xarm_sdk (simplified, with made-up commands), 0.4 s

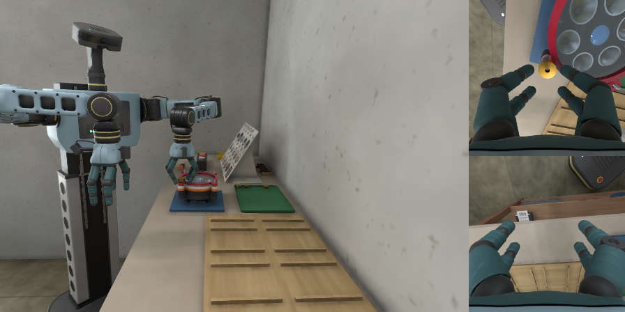R 501 -164 162, 2 1 -100, -66 75 -1, 87, tips 19 -52 131, 19 52 131, -19 52 131, -19 -52 131. L 440 116 124, 0 0 -100, 46 89 0, 35, tips 19 26 131, 19 -25 131, -19 -25 131, -19 25 131. Base. Camera 1146 -446 422, -62 75 -23, 76 65 5
right.set_servo_cartesian([501.1, -163.7, 162.1, -179.6, 0.9, -138.7])
right.set_gripper_position(665)
right.move_thumb(18.7, -52.0, 131.1)
right.move_index(18.6, 51.6, 131.3)
right.move_middle(-18.6, 51.6, 131.4)
right.move_ring(-18.6, -51.8, 131.4)
left.set_servo_cartesian([439.7, 115.7, 124.3, -180.0, -0.1, 152.4])
left.set_gripper_position(265)
left.move_thumb(18.5, 25.8, 130.8)
left.move_index(18.6, -25.3, 130.9)
left.move_middle(-18.6, -25.0, 131.0)
left.move_ring(-18.6, 25.3, 130.9)
base.move(0.0, 0.0, 0.0)

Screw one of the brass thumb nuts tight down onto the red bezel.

right.set_servo_cartesian([500.9, -163.6, 162.2, -179.7, 0.9, -138.7])
right.set_gripper_position(668)
right.move_thumb(18.7, -52.0, 131.4)
right.move_index(18.6, 51.8, 131.3)
right.move_middle(-18.6, 51.9, 131.4)
right.move_ring(-18.6, -51.9, 131.6)
left.set_servo_cartesian([442.3, 125.2, 124.0, -180.1, 0.2, 181.7])
left.set_gripper_position(50)
left.move_thumb(18.5, 16.1, 130.8)
left.move_index(18.6, -14.6, 130.4)
left.move_middle(-18.6, -14.6, 130.6)
left.move_ring(-18.6, 14.6, 130.5)
